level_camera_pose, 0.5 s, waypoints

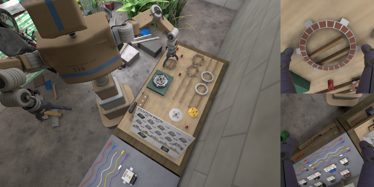R -472 686 179, 0 100 0, 93 0 36, 126, tips 0 -74 146, 0 74 147. L 244 1091 769, 10 99 -13, 89 -3 46, 126, tips 0 77 145, 0 -77 145. Base. Camera 1961, -4 92 39, 100 4 0
R382672295500600500593500536126t500500500i500500500 L561773442510599487589497546126t500500500i500500500 B500500500

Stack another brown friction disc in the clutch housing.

L561773442510599487589497546110t500491501i500507502
